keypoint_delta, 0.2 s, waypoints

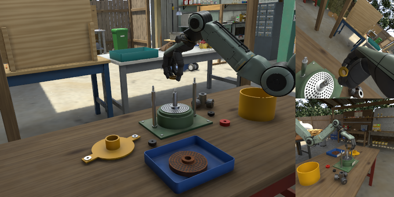R 101 252 1049, -3 100 3, -58 -4 82, 37, tips 20 26 148, 28 82 150, 5 82 150, -17 77 145. Camera 459, -1 32 95, 100 4 0

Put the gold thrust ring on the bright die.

R497509467492500510508501487t501509499i500493498m500497499r500500500
